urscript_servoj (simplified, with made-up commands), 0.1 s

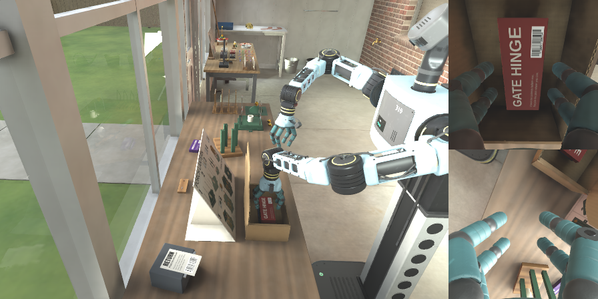R joints 112 64 -122 120 92 -67 25, 424 -232 235, 7 10 -99, 87 48 11, 36, tips 19 -26 131, 19 26 131, -19 26 131, -19 -26 131. L joints 72 6 -100 64 78 -71 61, 495 -4 81, 0 -1 -100, -100 0 0, 67, tips 19 41 131, 19 -42 131, -19 -42 131, -19 41 131. Torso joints 768. Base. Camera 657 891 864, 2 -86 -51, -100 -3 2
right: servoj([1.9562, 1.1105, -2.1378, 2.1000, 1.6053, -1.1777, 0.4353])
right: rq_move(172)
right: set_thumb([0.019, -0.026, 0.131])
right: set_index([0.019, 0.026, 0.131])
right: set_middle([-0.019, 0.026, 0.131])
right: set_ring([-0.019, -0.026, 0.131])
left: servoj([1.2535, 0.1045, -1.7529, 1.1154, 1.3675, -1.2333, 1.0700])
left: rq_move(102)
left: set_thumb([0.019, 0.041, 0.131])
left: set_index([0.019, -0.042, 0.131])
left: set_middle([-0.019, -0.042, 0.131])
left: set_ring([-0.019, 0.041, 0.131])
set_torso([0.768])
set_base([0.000, 0.000, 0.0000])

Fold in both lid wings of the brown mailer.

right: servoj([1.9257, 1.1080, -2.1199, 2.0344, 1.6513, -1.1054, 0.0359])
right: rq_move(187)
right: set_thumb([0.019, -0.022, 0.131])
right: set_index([0.019, 0.020, 0.130])
right: set_middle([-0.019, 0.020, 0.130])
right: set_ring([-0.019, -0.020, 0.130])
left: servoj([1.3974, 0.2167, -1.7273, 1.3727, 1.4119, -1.2945, 1.0644])
left: rq_move(97)
left: set_thumb([0.019, 0.043, 0.131])
left: set_index([0.019, -0.043, 0.131])
left: set_middle([-0.019, -0.043, 0.131])
left: set_ring([-0.019, 0.043, 0.131])
set_base([0.000, 0.000, 0.0001])
